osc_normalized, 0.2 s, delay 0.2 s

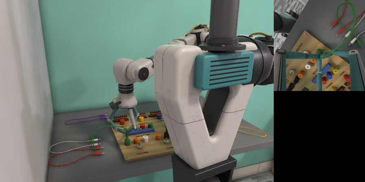R 404 36 46, 0 0 -100, 100 -1 0, 3, tips 0 -8 168, 8 5 168, -5 3 168. Base. Camera -342 344 516, 86 -41 -31, -43 -90 -1

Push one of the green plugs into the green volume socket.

[0.000, 0.000, 0.000, 0.000, 0.000, 0.000, 0.69, 0.000, 0.092, -0.088, -0.104, -0.062, -0.112, 0.109, -0.063, -0.112, 0.000, 0.000, 0.000]
